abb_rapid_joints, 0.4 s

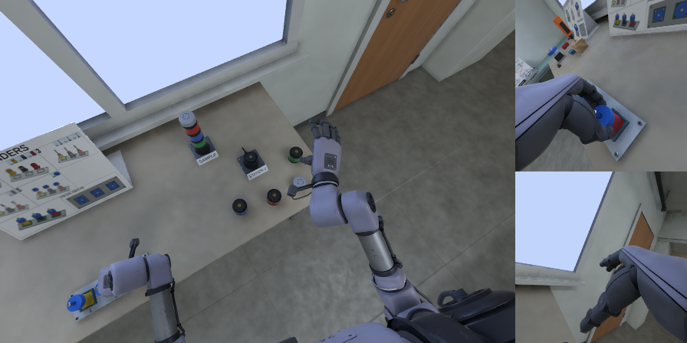R joints -19 14 140 148 50 -125, 457 -266 1125, 72 -12 -68, 57 -46 68, 96, tips 15 -12 123, 26 105 124, 5 106 125, -16 106 122, -40 102 103. L joints -17 3 111 -33 -88 80, 310 389 915, -1 0 -100, -17 -98 0, 40, tips 15 -19 125, 23 -73 125, 5 -75 125, -11 -40 66, -27 -38 59. Torso joints 598. Base. Camera 213 -19 1685, 34 -12 -93, -34 -94 0
T_ROB_R: MoveAbsJ [-18.9,13.9,140.1,148.2,50.0,-125.1], vmax, fine, tool0;
T_ROB_R: g_MoveTo 96.0;
T_ROB_R: Set_thumb [15.0,-12.1,123.1];
T_ROB_R: Set_index [25.9,105.4,124.4];
T_ROB_R: Set_middle [5.0,106.3,125.3];
T_ROB_R: Set_ring [-16.1,106.2,121.7];
T_ROB_R: Set_little [-39.7,102.0,103.2];
T_ROB_L: MoveAbsJ [-16.9,3.5,110.7,-33.2,-88.3,80.4], vmax, fine, tool0;
T_ROB_L: g_MoveTo 39.5;
T_ROB_L: Set_thumb [15.2,-19.3,124.7];
T_ROB_L: Set_index [22.8,-72.6,125.5];
T_ROB_L: Set_middle [5.0,-75.1,125.4];
T_ROB_L: Set_ring [-11.3,-40.3,65.8];
T_ROB_L: Set_little [-27.1,-37.9,59.3];
Set_torso [597.8];
Set_base [0.0,0.0,0.0];

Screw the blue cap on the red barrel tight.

T_ROB_R: MoveAbsJ [-18.9,13.6,140.1,148.1,49.9,-125.3], vmax, fine, tool0;
T_ROB_L: MoveAbsJ [-31.1,18.3,119.5,-11.4,-60.3,48.4], vmax, fine, tool0;
T_ROB_L: g_MoveTo 21.4;
T_ROB_L: Set_thumb [15.9,-42.1,119.1];
T_ROB_L: Set_index [21.8,-61.5,123.1];
T_ROB_L: Set_middle [5.0,-62.9,121.9];
T_ROB_L: Set_ring [-11.4,-40.3,61.2];
T_ROB_L: Set_little [-27.1,-37.9,56.0];
Set_base [-0.1,0.0,0.0];
